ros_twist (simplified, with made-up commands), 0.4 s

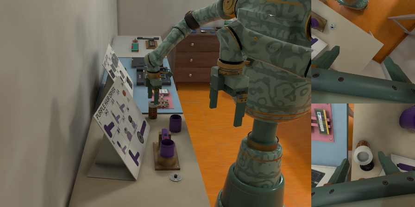R 304 -484 107, 0 0 -100, 0 100 0, 71. L 392 242 382, 0 0 -100, 0 100 0, 110. Base. Camera 895 914 780, -36 -83 -42, -92 39 2

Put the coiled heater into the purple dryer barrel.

right_twist: {linear: {x: -0.003, y: -0.001, z: -0.032}, angular: {x: 0.00, y: 0.00, z: 0.00}}
right_gripper: {position: 0.071}
left_twist: {linear: {x: 0.000, y: 0.000, z: 0.000}, angular: {x: 0.00, y: 0.00, z: 0.00}}
left_gripper: {position: 0.110}
cmd_vel: {linear: {x: 0.000, y: 0.000}, angular: {z: 0.000}}
